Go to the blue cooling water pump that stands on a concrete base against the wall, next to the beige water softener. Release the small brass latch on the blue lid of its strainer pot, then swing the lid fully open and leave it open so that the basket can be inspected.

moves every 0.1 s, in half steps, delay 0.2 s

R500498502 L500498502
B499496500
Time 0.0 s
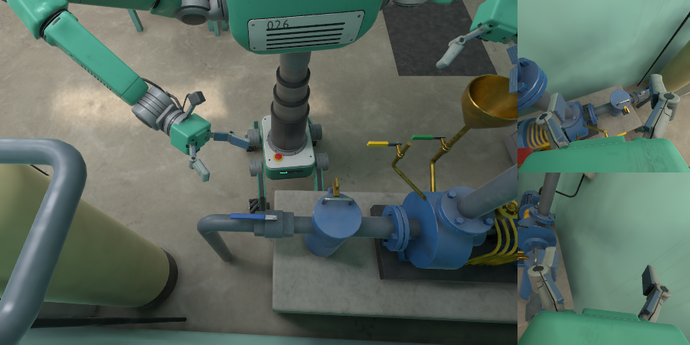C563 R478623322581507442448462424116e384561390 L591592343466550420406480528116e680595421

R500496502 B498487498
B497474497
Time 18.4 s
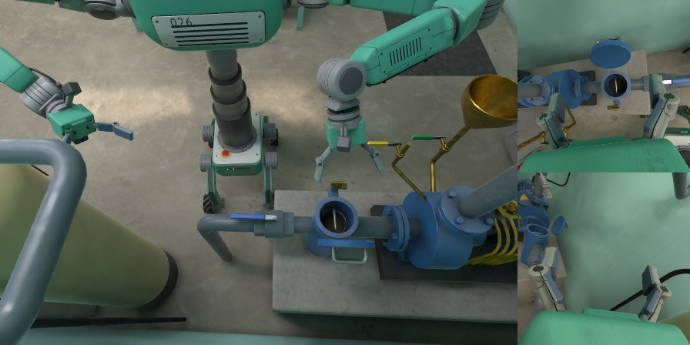C563 R410623330578507437444462426116e319561403 L543643323519582446402517492116e604588397

hold
hold
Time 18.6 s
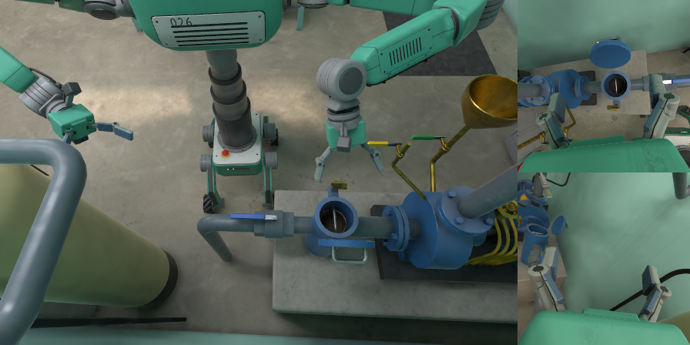C563 R410623330578507437444462426116e319561403 L543643323519582446402517492116e604588397

hold
hold
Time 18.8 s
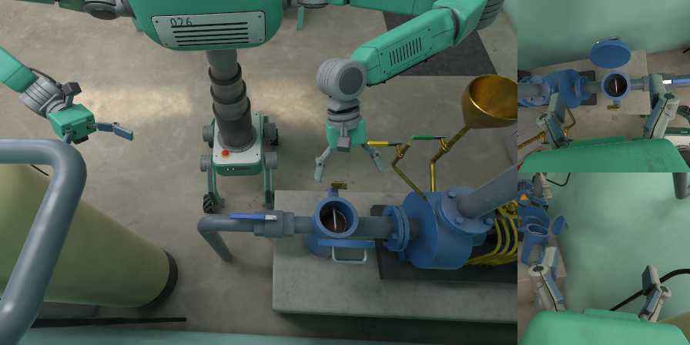C563 R410623330578507437444462426116e319561403 L543643322519582446402517492116e604588397

done
